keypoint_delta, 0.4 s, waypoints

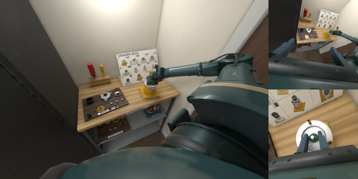R 138 460 599, -10 79 60, 98 0 17, 29. L -308 -14 12, 12 60 79, 98 -21 0, 110. Base. Head -38 42. Camera 573, 0 67 74, 100 0 0

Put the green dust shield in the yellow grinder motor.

R500500500485500497515500503 L500499500 B500500500 E502500
